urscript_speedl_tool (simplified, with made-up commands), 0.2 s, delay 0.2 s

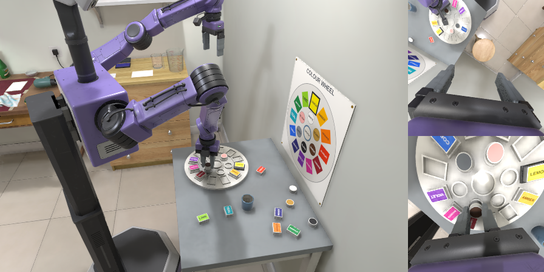R -4 807 902, 0 100 0, 97 0 -25, 29. L 29 397 1187, 0 100 0, -55 0 84, 94. Base. Camera 864, -2 59 81, 100 3 0

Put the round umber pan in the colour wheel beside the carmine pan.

right: speedl(in_tool([0.000, -0.001, 0.026, 0.00, 0.00, 0.00]), a=5)
right: rq_move(184)
left: speedl(in_tool([0.000, 0.000, 0.000, 0.00, 0.00, 0.00]), a=5)
left: rq_move(0)
set_base([0.000, 0.000, 0.00])
